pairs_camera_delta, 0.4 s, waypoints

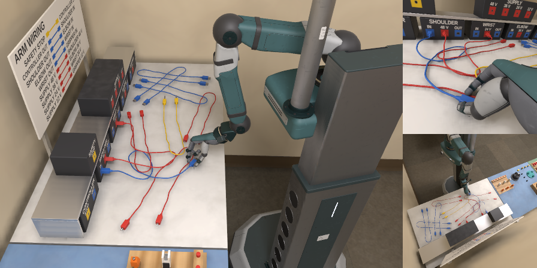R -32 104 1388, -35 91 22, -79 -41 45, 8, tips 15 30 124, 16 63 125, 6 44 75. Base. Camera 1814, 1 -75 -66

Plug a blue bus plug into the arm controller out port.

position x=+1 y=+2 z=+2 rotation rx=+0.1 ry=+0.0 rz=+0.0 grip=-3 thumb thumb_x=+0 thumb_y=+4 thumb_z=+0 index index_x=+0 index_y=-5 index_z=+0 middle middle_x=+0 middle_y=+0 middle_z=+0
